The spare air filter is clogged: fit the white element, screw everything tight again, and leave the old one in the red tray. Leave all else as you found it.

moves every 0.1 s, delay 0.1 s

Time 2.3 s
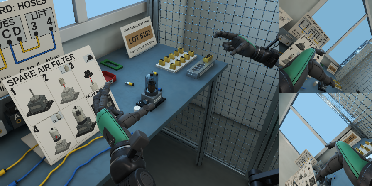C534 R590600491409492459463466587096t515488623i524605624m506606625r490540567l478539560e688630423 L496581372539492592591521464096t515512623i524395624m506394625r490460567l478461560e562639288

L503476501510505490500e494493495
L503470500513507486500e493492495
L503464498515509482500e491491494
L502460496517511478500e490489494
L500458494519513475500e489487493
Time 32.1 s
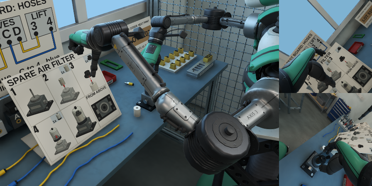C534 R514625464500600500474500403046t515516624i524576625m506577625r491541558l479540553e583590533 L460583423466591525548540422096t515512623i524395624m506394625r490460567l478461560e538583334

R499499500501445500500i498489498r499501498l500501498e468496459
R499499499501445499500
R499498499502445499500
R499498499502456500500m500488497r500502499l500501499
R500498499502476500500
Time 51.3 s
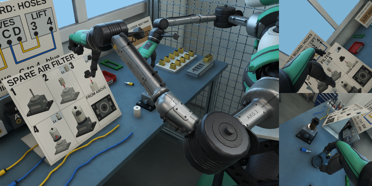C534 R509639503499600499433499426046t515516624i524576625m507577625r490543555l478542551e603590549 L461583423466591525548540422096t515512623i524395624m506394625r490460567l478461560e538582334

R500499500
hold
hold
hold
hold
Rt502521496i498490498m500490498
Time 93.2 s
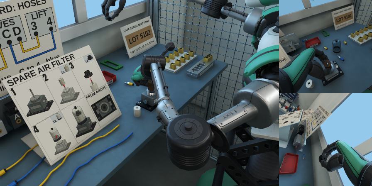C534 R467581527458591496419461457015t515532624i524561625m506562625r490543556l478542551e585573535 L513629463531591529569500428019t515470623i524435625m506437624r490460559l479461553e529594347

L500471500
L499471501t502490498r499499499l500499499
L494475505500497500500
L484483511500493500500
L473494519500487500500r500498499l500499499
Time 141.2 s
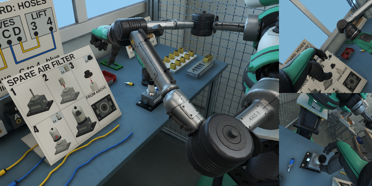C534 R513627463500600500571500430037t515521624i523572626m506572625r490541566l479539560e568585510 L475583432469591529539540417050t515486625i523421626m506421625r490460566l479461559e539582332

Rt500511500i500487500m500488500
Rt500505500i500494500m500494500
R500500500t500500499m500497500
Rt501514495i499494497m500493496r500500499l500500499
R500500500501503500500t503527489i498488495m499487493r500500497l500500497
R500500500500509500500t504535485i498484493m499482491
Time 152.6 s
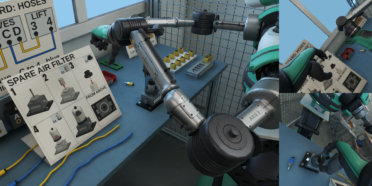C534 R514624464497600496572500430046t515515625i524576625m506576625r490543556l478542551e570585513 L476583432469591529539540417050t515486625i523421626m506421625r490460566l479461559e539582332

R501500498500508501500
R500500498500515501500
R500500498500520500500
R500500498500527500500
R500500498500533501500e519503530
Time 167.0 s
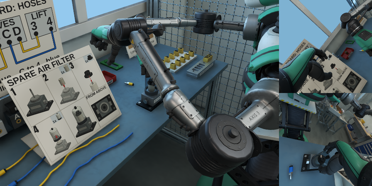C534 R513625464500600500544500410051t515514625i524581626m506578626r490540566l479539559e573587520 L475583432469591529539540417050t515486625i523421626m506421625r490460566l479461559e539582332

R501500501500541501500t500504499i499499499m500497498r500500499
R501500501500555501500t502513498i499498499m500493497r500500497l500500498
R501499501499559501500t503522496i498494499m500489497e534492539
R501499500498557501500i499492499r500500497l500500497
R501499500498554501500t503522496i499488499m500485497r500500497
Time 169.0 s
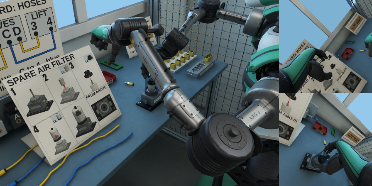C534 R514626464501600500435501576046t515516624i524578625m505576626r490543556l478542551e573572519 L476583433469591529539540417050t515486625i523421626m506421625r490460566l479461559e539582332

R500498499500497501500t502517497i499492499m501490497
R500498500500494501500t501506500i500497500m500496500
R500498499501491500500t500499500i500501500m500501500
R500498499501486500500i500501500m500501500
R500499499500472500500t500499500i500502500m500502500e514496520
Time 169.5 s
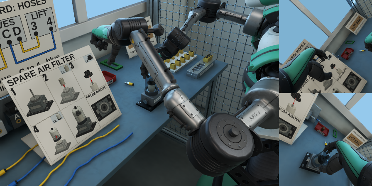C534 R513625464501600500427500568050t515514624i524579626m505578626r490543556l478542550e575572521 L476583433469591529539540417050t515486625i523421626m506421625r490460566l479461559e539582332

R500500500500457500500t500498500i500502500m500502500
R501500501501448500500t500494500i500505500m500506500r500499501l500499501
R502500501501446500500t499489500i500510500m501511500r500499502l501497503
R502500500500446499500t499491500i500508500m501509499r500498506l500499504e527510529
R501500500500446499500t500495500r500499504l500499503
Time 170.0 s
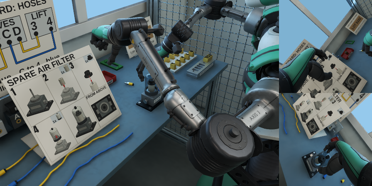C534 R514625464501600501400501490069t515505625i524588626m506588626r490542558l478540553e587574537 L476583433469591529539540417050t515486625i523421626m506421625r490460566l479461559e539582332

R500500500500447500500r500499507l500500506
R500501501499448500500r500499505
R500501501499449499500t500501500
R499500501500449499500
R500500499500448499500r500500501
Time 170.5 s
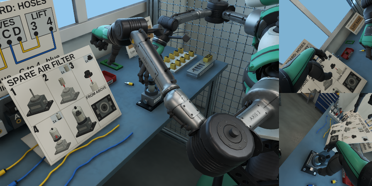C534 R513625465500600501446501416071t515504625i524589626m506590625r490540565l478539559e588582539 L476583433469591529539540417050t515486625i523421626m506421625r490460566l479461559e539582332

R500500499500447499500
R500501499500446499500e470508468
R500500500501447499500t500501500i500499500m500498500
R500500499501458499500t500507500i500493500m500493500
R500499499500473499500t500511500i500489500m500488500
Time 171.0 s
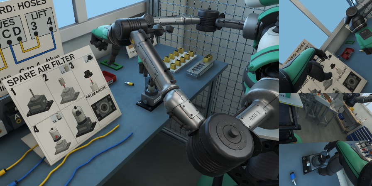C534 R513625464500600500531500405067t515506625i524588626m506587625r490540566l478540559e575587524 L475583432469591529539540417050t515486625i523421626m506421625r490460566l479461559e539582332

R501500500t500511500i500489500m500488500
R501500501501502500500t500510500i500489500m500489500
R501500501501522500500t500498500i500495500m500495500e514498520
R500500501500542501500t501500500i499499500m500499500
R500500501499555501500t501510499i499496499m500496499r500500498l501500499
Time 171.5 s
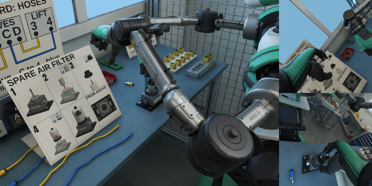C534 R513625464500600501513501401050t515512625i524577626m506577626r490540566l478540559e578586528 L476583432469591529539540417050t515486625i523421626m506421625r490460566l479461559e539582332

R501500502499558501500t501520497i499491498m500491497r500500497l501500497e534491537
R501500501498556501500t502523496i499488498m500488497
R501500500498553501500t502520496m500487496r500500497
R501499500498551501500t502522495i498485497m499485496r500500497l500500498e514477511
R501499500499550501500l500500498e505481503
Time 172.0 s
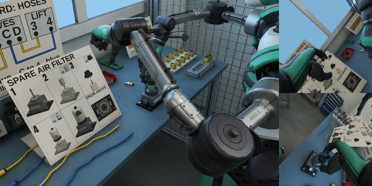C534 R513626464501600501427501431046t514516624i524576625m506577625r490540562l479540556e590579540 L476583432469591529539540417050t515486625i523421626m506421625r490460566l479461559e539582332

R501499500499551501500t503522496r500500497l500501498e496491496
R501499500499554501500
R501499501499557501500m500485496r500501497l500501498
R501499500500559501500e472488470
R501499500500559501500e469485462
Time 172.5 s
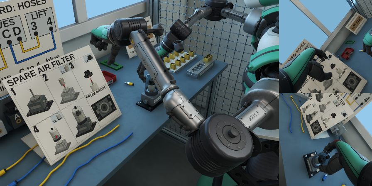C534 R513626464501600499402501518046t516516624i524576625m506577625r490541558l478541553e583575533 L475583432469591529539540417050t515486625i523421626m506421625r490460566l479461559e539582332

R501499500500559501500t501522496r499501498l500501498e469486457
R501499500500552501500
R501499500501532501500
Rr500502499
R501498500501502500500
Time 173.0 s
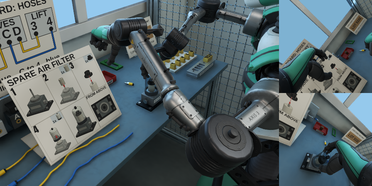C534 R513626464500600499436500576046t515515624i524575625m506576625r490542556l478542551e573572519 L475583432469591529539540417050t515486625i523421626m506421625r490460566l479461559e539582332

hold
Rt501521496i498488498m500488497
R501499500500498500500t500509499i499495499m500494499
R501499500500495500500t500499500i500501500m500501500
R501499500500492500500t500499500
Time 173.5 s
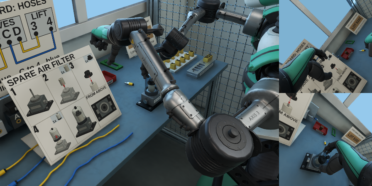C534 R513626464501600500433501575048t516514624i524577625m506577626r490543556l478542551e574572519 L475583432469591529539540417050t515486625i523421626m506421625r490460566l479461559e539582332

R501499499501489501500t499499500i500501500m500502500
R501499500501477501500t499498500i500501500m500502500e511497516
R501500500500461500500t499496500i500503500m500504500
R501500500500451499500t500491500i500511500m500509500r500500503l500498504
R501500500500448499500m500509500r500499504l500499503e528506534
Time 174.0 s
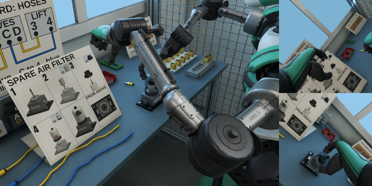C534 R513626464501600500406501534058t515510624i524582626m506583626r490543556l478541551e581572530 L476583432469591529539540417050t515486625i523421626m506421625r490460566l479461559e539582332

R501499501500448500500r500498507l501498506
R500499501500448500500r500499504
R500500500500448500500l500500503
R500500500500449500500r500500502l500500502
R500500501500450500500l500500502
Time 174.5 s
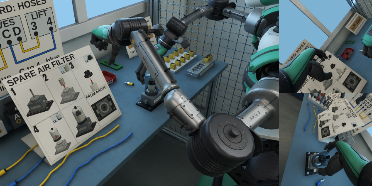C534 R514626464501600501415501447070t515504624i524589625m506589626r490542563l478540557e590578540 L476583432469591529539540417050t515486625i523421626m506421625r490460566l479461559e539582332

R499500501500450500500r500500502
R499500500499450499500r500500502
R499500499500449499500r500499501
R500500499500448499500r500499501e473510473
R500500499500447499500r500499501
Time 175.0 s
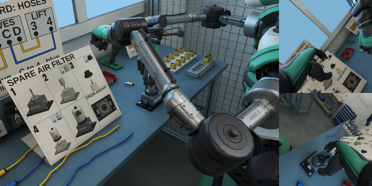C534 R513626464500600501487501401070t515504624i524589625m506589626r490541565l478539559e583586533 L476583433469591529539540417050t515486625i523421626m506421625r490460566l479461559e539582332

R500499500500455499500t500506500i500495500m500494500
R500499499501469499500t500511500i500489500m500489500
R500500500501485500500t500512500i500488500m500488500
R500500500501498500500t500511500i500488500m500489500
R501500501500515500500t500498500i500495500m500494500
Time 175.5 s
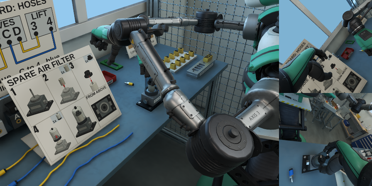C534 R513626464500600500533500406049t515514625i524577626m506577626r490540566l478539559e575587523 L476583432469591529539540417050t515486625i523421626m506421625r490460566l479461559e539582332

R501500501500536500500t500502500i499499500m500498499e521498529
R501500501500551501500t501512499i499495499m500495498r500500498l501500499
R500499502499556501500t502522496i498492498m500491497r500500497l501500497e532488536
R501499501498555501500t502523496i499489498m500489497
R501499500498553501500t502523495i499486497m500486496r500500497
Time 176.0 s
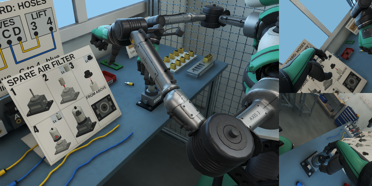C534 R513626464501600501456501410046t515516624i524577625m506577625r490540563l479540557e587583538 L476583432469591529539540417050t515486625i523421626m506421625r490460566l479461559e539583332

R501499499499551501500i499486498m500485496r500500497l500500498
R501499499499549501500i498486498l500500498e506485504
R501499500499549501500t503522496r500500497l500501498
R501499500499552501500
R500498500500555501500r500501497l500501498
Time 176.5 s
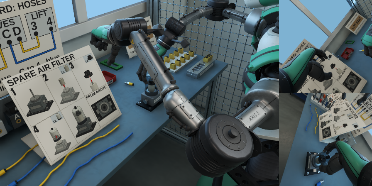C534 R513626464501600500403501476046t515516624i524576626m506577625r490540559l479540554e588576539 L475583432469591529539540417050t515486625i523421626m506421625r490460566l479461559e539583332

R500498500500557501500
R500499500500557502500e470491465
R500499500500557502500r499501498l500501498e470489460
R500498500500555501500
R501498500501537501500
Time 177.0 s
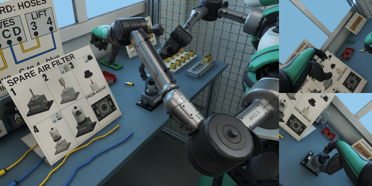C534 R513626464501600499425501566046t515515624i524576626m506576625r490542556l478542551e575572522 L476583432469591529539540417050t515486625i523421626m506421625r490460566l479461559e539582332

R501498499501517501500t503524495r500502499
hold
hold
hold
R500498500501497500500t501513498i499493499m500492498
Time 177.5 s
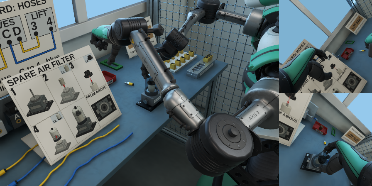C534 R513626464500600500436500577046t516516624i524576626m506576625r490543556l478542551e573572519 L475583433469591529539540417050t515486625i523421626m506421625r490460566l479461559e539582332

R500498500501494500500t500501500i500499500m500499500e503496504
R500498500500490500500t500499500i500501500m500501500
R500499499500486500500t499499500i500502500m500502500
R501499499500470500500t499499500i500502500m500502500
R501500500501453500500t499498500i500503500m500503500e525499534
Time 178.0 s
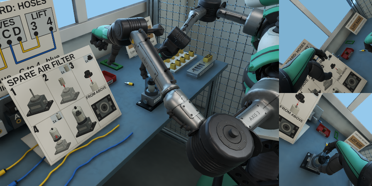C534 R513626464501600500419501559051t516513624i524578626m506579626r490543556l478542551e576572524 L475583432469591529539540417050t515486625i523421626m506421625r490460566l479461559e539582332

R502500501501442500500t499493500i500508500m500508500r500499502l500499501
R502500501500441499500t500491500i500511500m500511500r500498506l501498505
R501500500500442499500t500493500m500508500r500498504l500499504
R500500500500445500500r500497504l500499503e520513520
R500500500500447500500i500501500r500498504l501498503
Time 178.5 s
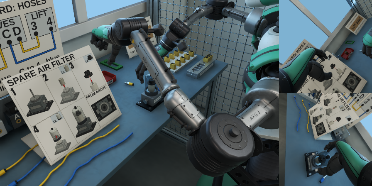C534 R513626464501600501407501464070t515504625i524590626m506589626r490541561l478540555e589576539 L476583433469591529539540417050t515486625i523421626m506421625r490460566l479461559e539582332

R500500501499449500500l501498503
R499500501499450499500
R499501501500449499500r500500502l500500502
R500500500500446499500
R500500499500443499500r500501501l500501501
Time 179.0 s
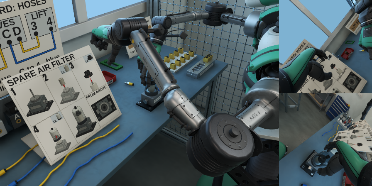C534 R513626464500600501470501405071t515504625i524590626m506589626r490539565l479538559e585585536 L476583433469591529539540417050t515486625i523421626m506421625r490460566l479461559e539582332

R500500499500446499500t500503500i500498500m500496500r500501501l500501501e469505465
R500500499500461499500t500509500i500493500m500491500
R500499500500478500500t500511500i500490500m500488500
R501499500501491500500t500511500i500490500m500488500
R501500500t500510500i500489500m500494500
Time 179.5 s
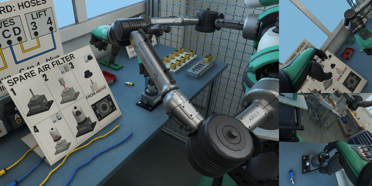C534 R513626464499600500528500404051t515513625i524580626m506578626r490540566l478539560e576587525 L475583432469591529539540417050t515486625i523421626m506421625r490460566l479461559e539582332

Rt500498500i500494500m500499500
Rt500500499i499498500m500497499
R500500500500500500500t501513498i499494498m500491497r500500498l501500499
R500500501500502500500t502527495i498488497m500486496r500500497l501500497
R500500501500505500500t502533493i498485497m500484495
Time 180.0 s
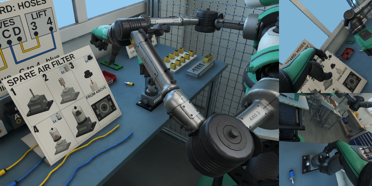C534 R513626464500600500527500404047t515514624i524576625m506576625r490540564l479539558e576587525 L476583432469591529539540417050t515486625i523421626m506421625r490460566l479461559e539582332

R500500501500519500500r500500497l501500497
R500500501499535500500t502532492i498484497m499482495r500500497l501500498e521498527
R500500501499546501500l501500498
R500499501499549501500r500500497l500500498
R500500500499550501500i498483497l500500498e524484523
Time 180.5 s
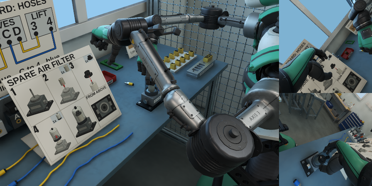C534 R513626464500600501470501405045t515516624i524576625m505576626r490540560l479539555e585585536 L476583432469591529539540417050t515486625i523421626m506421625r490460566l479461559e539583332

R500500500499550501500
R501499500498546501500r500501498l500501498
R501499500498541501500
R500499500499534501500t502530492i499484496e501484499
R500499500500527501500t502529493r499501499l500501499
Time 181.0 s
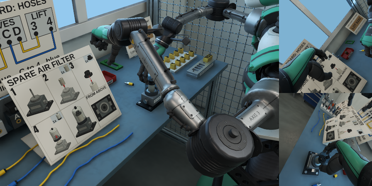C534 R513626464500600500413500451045t515516624i524576626m505576626r490541558l479540552e590576540 L475583432469591529539540417050t515486625i523421626m506421625r490460566l479461559e539582332

R500499500500522500500
R501499500499521500500t502528493i498485497m500483495l500501499
R501499500499521501500i498486497r500501499l500501499
R501499500500521501500e493492492
R501499500500521500500r500501499
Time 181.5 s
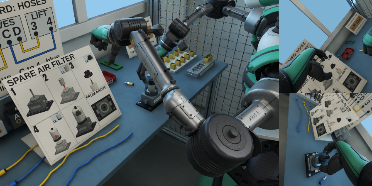C534 R513626464500600500401500487045t514516624i525576625m506576626r490542556l478542551e588572537 L475583432469591529539540417050t515486625i523421626m506421625r490460566l479461559e539582332

R500499500500521500500t504528494r500501499
R500499501500521500500t505527494
R501499501500521501500
R501499501500521501500t507526495m499483495e490494488
R501499501500521501500
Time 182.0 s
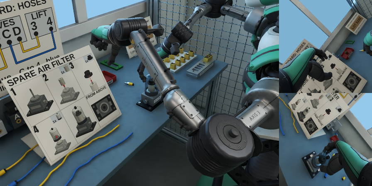C534 R513626464500600500403500522045t511516624i525575625m507577626r490543556l478542551e583570532 L475583432469591529539540417050t515486625i523421626m506421625r490460566l479461559e539582332

R501499501500518500500t508526495i497488498m499484495
R501499501500513500500t509526495
R501499501500509500500t510526495
R501499501500508500500t512526495
R501499501500499500500t514526495
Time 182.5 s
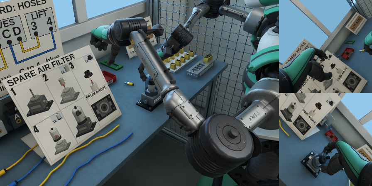C534 R513626464500600500409500542045t509516624i525574626m507577626r490543556l478542551e579570528 L475583432469591529539540417050t515486625i523421626m506421625r490460566l479461559e539582332

hold
Rt516526495m498483495
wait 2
Rt510517497i498492498m499489497
R501498501t502504500i499498500m500497500
Rt500499500i500501500m500501500
R501496501t500499500i500502500m500501500
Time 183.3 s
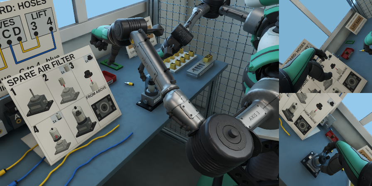C534 R513626464500600500408500538048t511514624i525576626m507578627r490543556l478542551e580570529 L475583432469591529539540417050t515486625i523421626m506421625r490460566l479461559e539582332

R501486500t500499500i500502500m500502500
R501475500t500498500i500502500m500502500
R502463502500499502500t501494500i499507500m500506499r500499502l500499501
R504458505501496505500t503490500i499512500m500510499r500498506l501497503e513480508
R508461509502491512500t503487500i499515499m499514499r500499504l500499504
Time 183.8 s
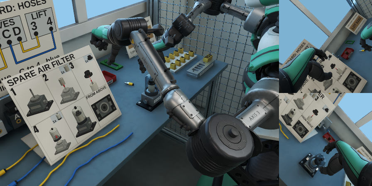C534 R513612465497600500407497537061t512508624i525584626m507584626r490541558l478541552e583564530 L475583432469591529539540417050t515486625i523421626m506421625r490460566l479461559e539582332

R510468512503486520500t503491500r500499503l500499503
R512475514504484523500r500499505l500499506
R511478514504484522500m500501500
R509483511503487517500r500500504
R506489508502491512500r500500502
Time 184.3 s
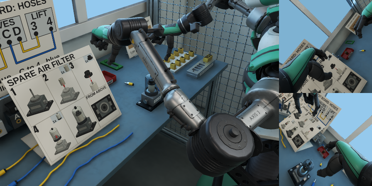C534 R517599472463593501408463513080t515499624i524594625m506594625r490540565l478539559e599564544 L476583433469591529539540417050t515486625i523421626m506421625r490460566l479461559e539582332

R503494504
R501498501500498502500
hold
hold
hold
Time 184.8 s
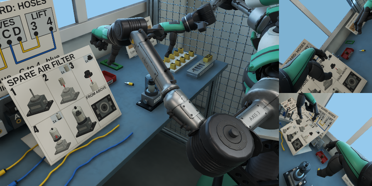C534 R517598473458591499410458508080t515499624i524594625m506594625r490540566l478539559e602566546 L475583432469591529539540417050t515486625i523421626m506421625r490460566l479461559e539582332

hold
hold
hold
hold
hold
